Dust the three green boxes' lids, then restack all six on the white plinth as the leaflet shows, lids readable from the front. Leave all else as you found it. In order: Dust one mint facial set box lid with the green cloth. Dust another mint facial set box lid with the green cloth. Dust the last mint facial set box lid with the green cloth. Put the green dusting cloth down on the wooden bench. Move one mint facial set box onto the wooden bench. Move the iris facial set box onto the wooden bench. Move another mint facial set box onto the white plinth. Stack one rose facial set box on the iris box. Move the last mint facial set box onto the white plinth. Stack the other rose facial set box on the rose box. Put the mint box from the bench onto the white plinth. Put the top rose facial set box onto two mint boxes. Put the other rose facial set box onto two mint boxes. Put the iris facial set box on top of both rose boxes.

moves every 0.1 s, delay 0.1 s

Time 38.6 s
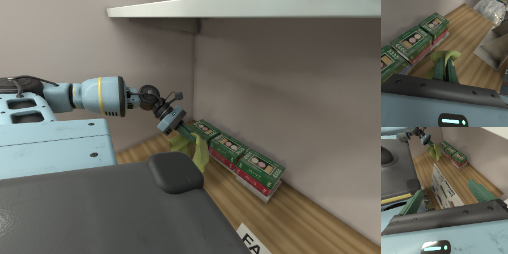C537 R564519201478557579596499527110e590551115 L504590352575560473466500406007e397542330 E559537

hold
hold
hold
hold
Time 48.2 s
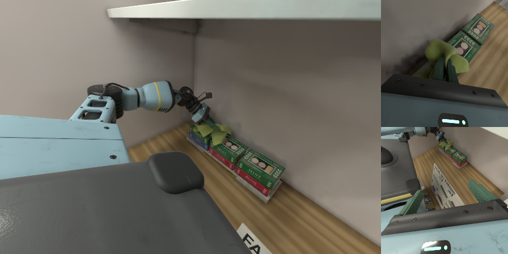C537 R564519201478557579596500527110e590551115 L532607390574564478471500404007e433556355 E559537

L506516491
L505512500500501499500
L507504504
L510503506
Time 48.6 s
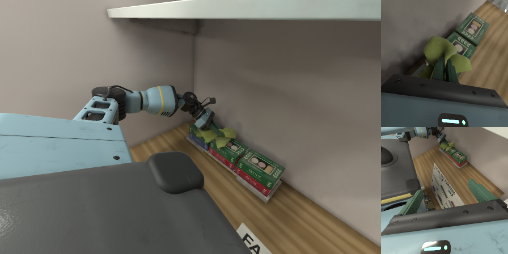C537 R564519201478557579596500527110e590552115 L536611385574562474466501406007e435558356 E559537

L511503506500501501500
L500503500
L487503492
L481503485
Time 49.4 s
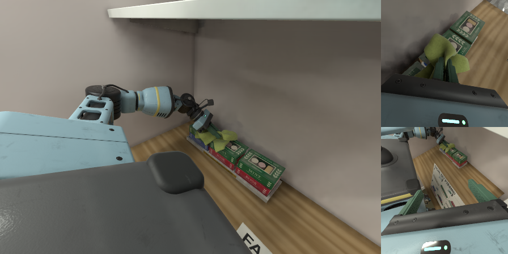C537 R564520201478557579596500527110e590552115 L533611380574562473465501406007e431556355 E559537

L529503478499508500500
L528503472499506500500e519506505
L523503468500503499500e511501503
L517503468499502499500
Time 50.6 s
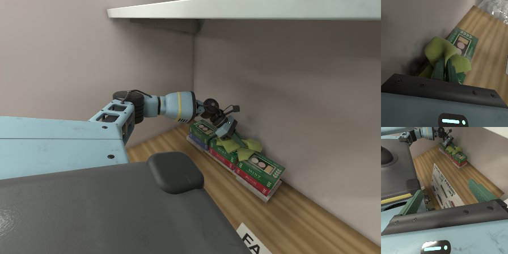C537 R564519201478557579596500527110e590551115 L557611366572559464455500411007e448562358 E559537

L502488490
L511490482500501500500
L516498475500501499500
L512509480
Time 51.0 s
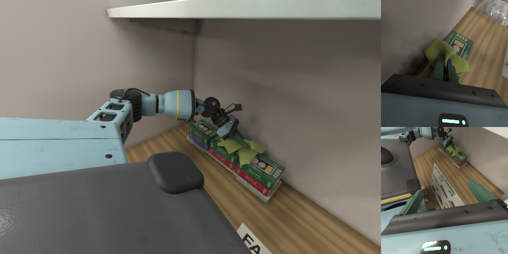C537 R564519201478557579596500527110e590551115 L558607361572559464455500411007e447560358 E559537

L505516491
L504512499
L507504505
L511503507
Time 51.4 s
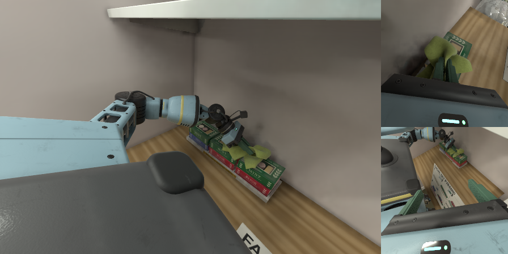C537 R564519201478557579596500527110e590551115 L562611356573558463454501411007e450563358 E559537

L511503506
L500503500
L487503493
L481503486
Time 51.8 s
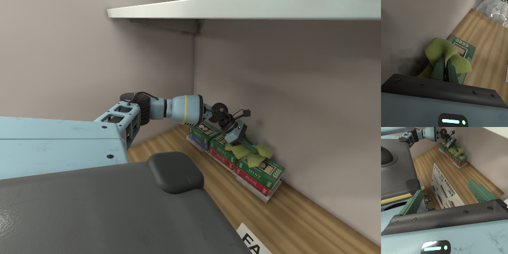C537 R564520201478557579596500527110e590551115 L565610358573558463454501411007e452563358 E559537

L483503483
L496503483e495495500
L510503485499501500500e509499502
L522503482
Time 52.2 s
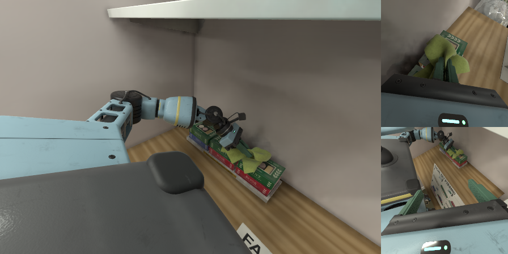C537 R564519201478557579596500527110e590552115 L560611352573558464455501411007e447561358 E559537

L528503479499501500500
L528503472
L523503468499501499500
L517503469
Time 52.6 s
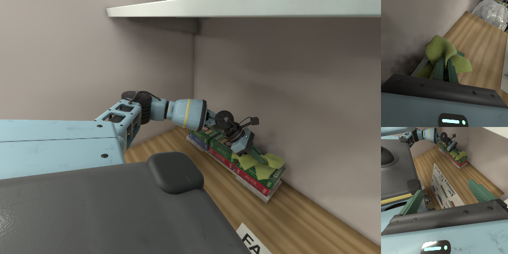C537 R564519201478557579596500527110e590551115 L570610343573557462454500411007e455562359 E559537

L514503474
L516503489
L519503503
L519503513
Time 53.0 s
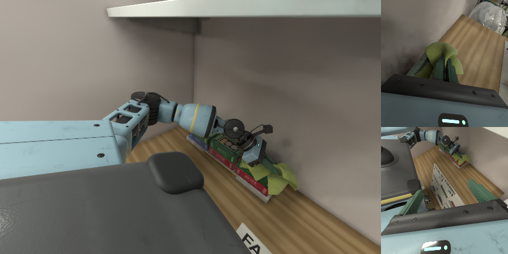C537 R564519201478557579596500527110e590551116 L578610334574555461453501411007e462563359 E559537

L516503516
L506503509
L496500499
L493485494
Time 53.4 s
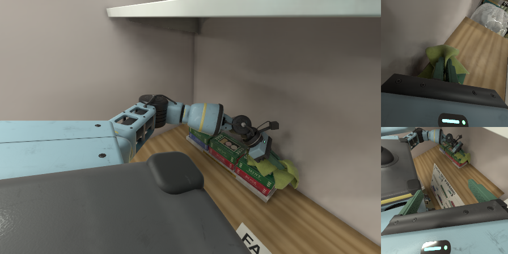C537 R564519201478557579596500527110e590551115 L583610338574555461453500412007e468565358 E559537

L495471493e495481503
L498475496
hold
L500501500
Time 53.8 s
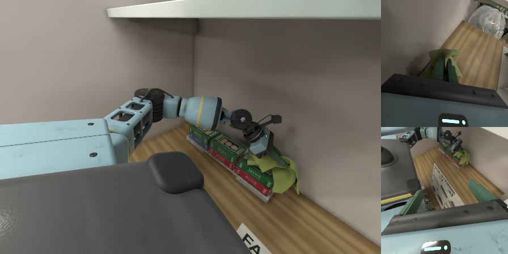C537 R564519201478557579596499527110e590551115 L582601336574555462454500411007e465560359 E559537

hold
hold
hold
hold
L497484498
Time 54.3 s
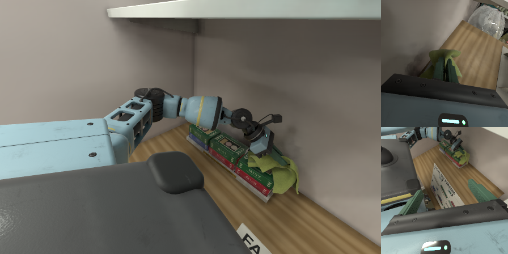C537 R564519201478557579596500527110e590551115 L582602336574556461453500412007e465560359 E559537

L492469497
L483467501501499500500
L473478506501497501500
L462489513500495501500
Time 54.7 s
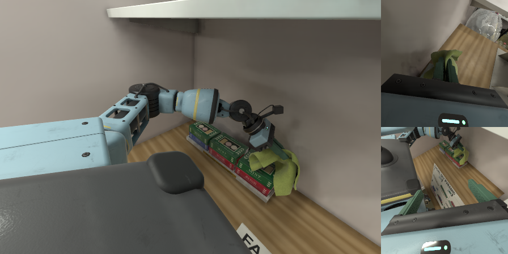C537 R564519201478557579596500527110e590551115 L578592335574556462454501411007e461556360 E559537

L454498518500494501500
L449501521500493501500
L449501520500493501500
L449501520500494501500
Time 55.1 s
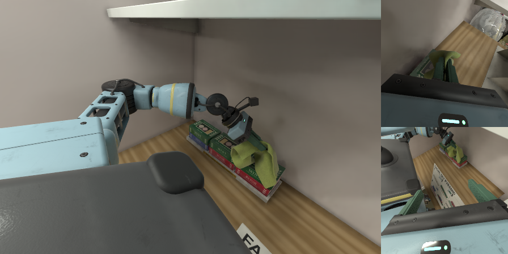C537 R564519201478557579596500527110e590551115 L559589342576557469462500407007e441553357 E559537

L450501520500494501500
L450501521500493501500
L450502521500493502500e456493476
L449502521500494502500e457494472
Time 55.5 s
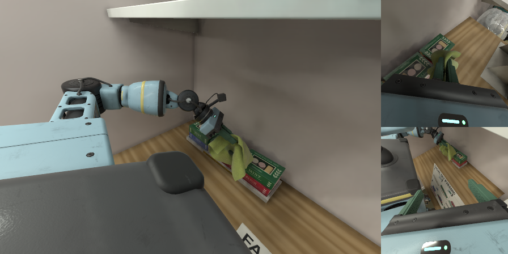C537 R564519201478557579596500527110e590551115 L537589350578558477472500404007e419549349 E559537

L450501520500494501500e460496470
L450501520500493501500
L451501520500493501500
L460501516500495501500
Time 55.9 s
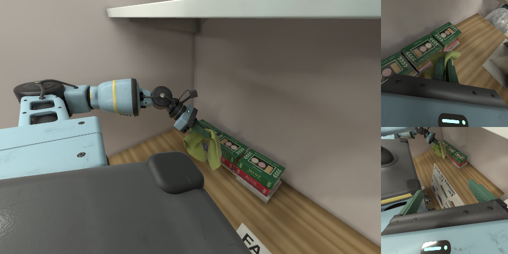C537 R564519201478557579596500527110e590551115 L514590359579560486482500402007e401547336 E559537

L472500512500496501500
L486501506
L496501502
hold
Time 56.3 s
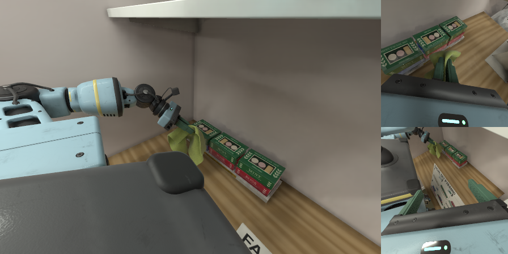C537 R564519201478557579596500527110e590551115 L501590364579560490488500401007e394546327 E559537

L500500501
hold
L500500500
hold
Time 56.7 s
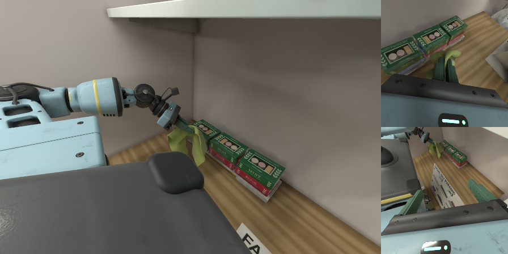C537 R564519201478557579596500527110e590551115 L501590364579561490488500401007e394546328 E559537

hold
hold
hold
hold
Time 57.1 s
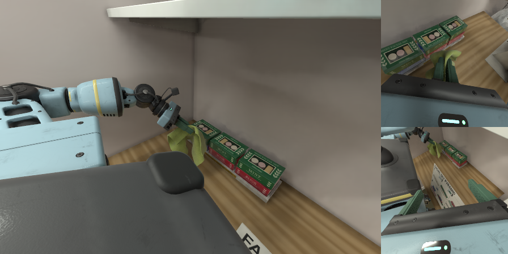C537 R564519201478557579596500527110e590551115 L501590364579561490488500401007e394546328 E559537

hold
hold
hold
hold
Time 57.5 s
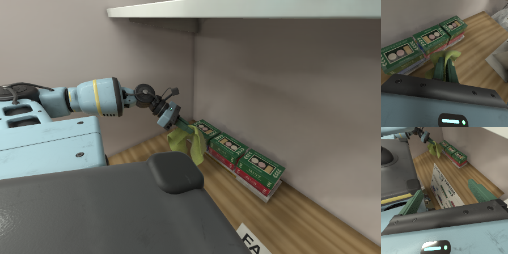C537 R564519201478557579596500527110e590551115 L501590364579561490488500401007e394546328 E559537

hold
hold
hold
hold
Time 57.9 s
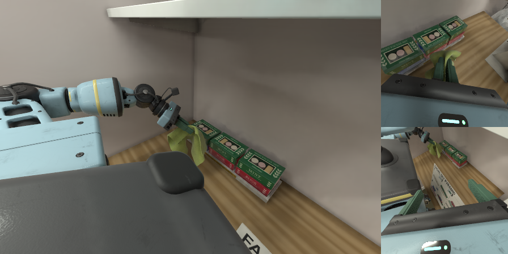C537 R564519201478557579596500527110e590551115 L501590364579561490488500401007e394546328 E559537

hold
hold
hold
hold
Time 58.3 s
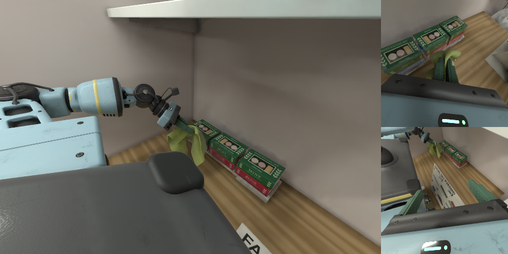C537 R564519201478557579596500527110e590551115 L501590364579561490488500401007e394546328 E559537

hold
hold
hold
hold
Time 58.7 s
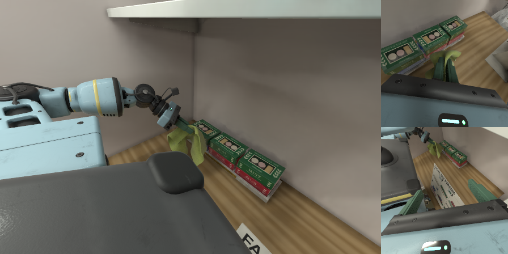C537 R564519201478557579596500527110e590551115 L501590364579561490488500401007e394546328 E559537

hold
hold
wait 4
L489512483501507502500
L479525465501515504500e491505488
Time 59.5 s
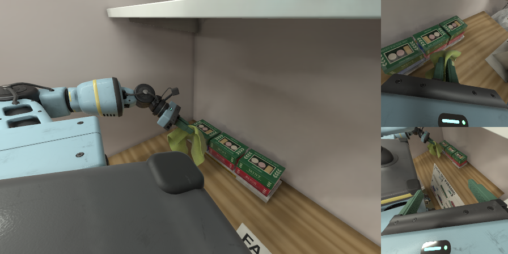C537 R564519201478557579596500527110e590551115 L501590364579561490488500401007e394546328 E559537

L475530457501518504500e488504485
L475529458502518504500e491502487
L474530458502519504500e492500488
L474530460502518504500e494499490
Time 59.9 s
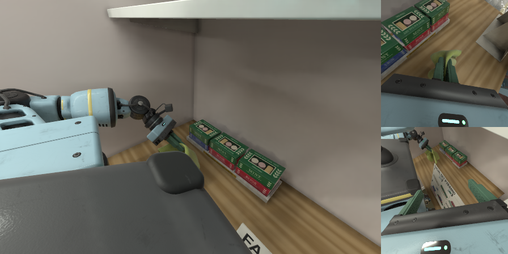C537 R564519201478557579596500527110e590551115 L492602347571566474465501406007e390547322 E559537

L475531466502516504500e497500494
L475532475502514504500
L477533491501509503500
L479534505
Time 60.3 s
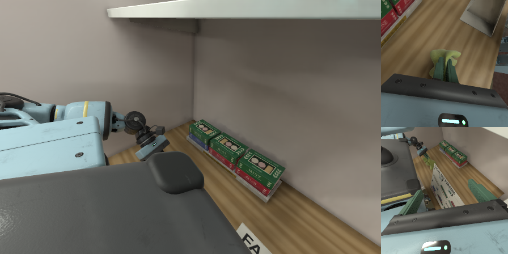C537 R564519201478557579596500527110e590551115 L481616332559570460443501418007e388547318 E559537

L481535513
L481534515500500500500e504512506
L484528512e503512504
L488520509
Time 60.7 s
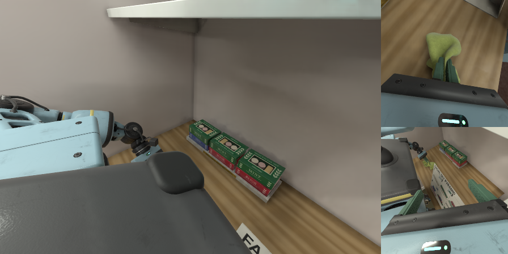C537 R564519201478557579596500527110e590551115 L472631336557571459441500419007e389550320 E559537

L494510505
L498504502
hold
hold
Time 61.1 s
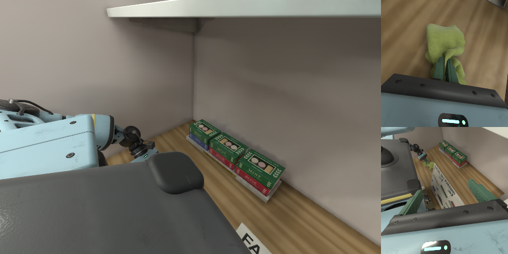C537 R564519201478557579596500527110e590551115 L469636338557571458441500419007e390552321 E559537

L500501501500500501540
L500501501500500501540
L500501500500500500540
L500501500500500500540
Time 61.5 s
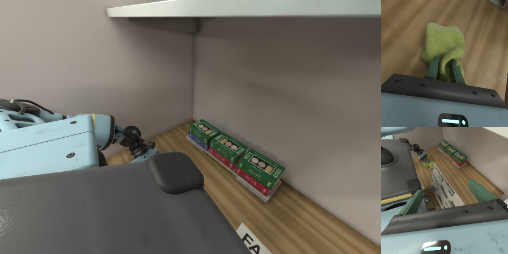C537 R564519201478557579596500527110e590551115 L469636338557571458441500419034e390552322 E559537

L500501500500500500536
hold
hold
hold
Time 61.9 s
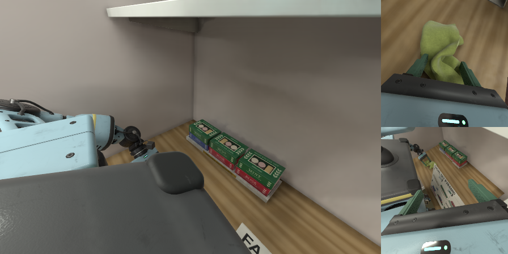C537 R564519201478557579596500527110e590551115 L469636338557571458441500420077e390552322 E559537

hold
hold
hold
hold
L500500500
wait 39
L500483500
L500465500
L501459500
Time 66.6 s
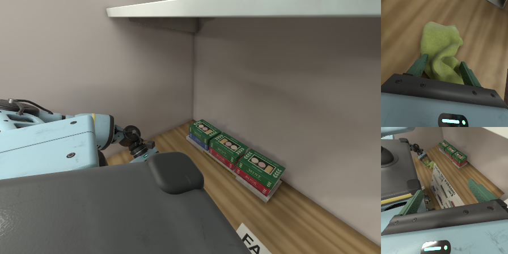C537 R564519201478557579596500527110e590551115 L469633338557571458441500419077e389551320 E559537

L503462502500500501505e494491490
L509469511501501501500e501497501
L516477520502503502510
L524487529503504504500
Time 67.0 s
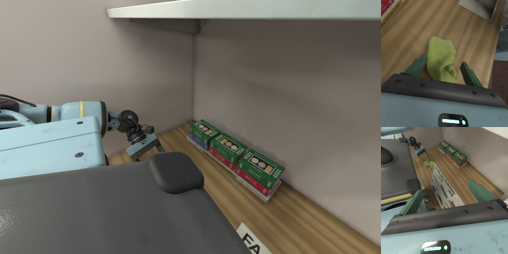C537 R564519201478557579596499527110e590551115 L471617341556572459440501420082e387547317 E559537

L530492536504504504509
L533496539504504504500
L533496540504504504509
L532496539504504505500
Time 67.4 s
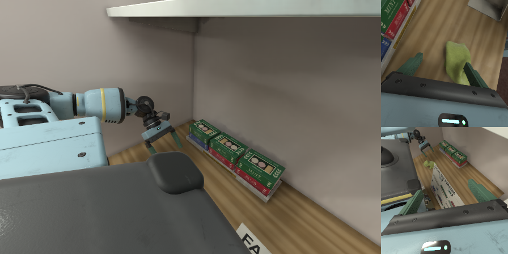C537 R564519201478557579596500527110e590551115 L482613355549577459436501423101e398547332 E559537

L531496538504504505500
L532496539504504504500
L532495539505504504500
L532495539505504504500
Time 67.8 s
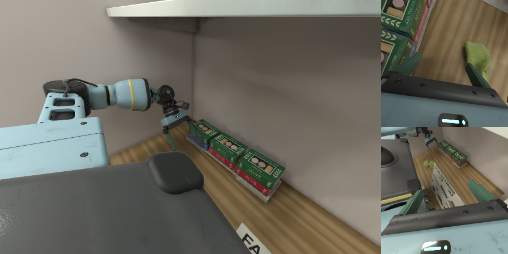C537 R564519201478557579596500527110e590551115 L495611372541582461431500428110e415549347 E559537

L532495539505504504500
L532496539505504504500e552500518
L531496539505504504500
L527495534505504503500
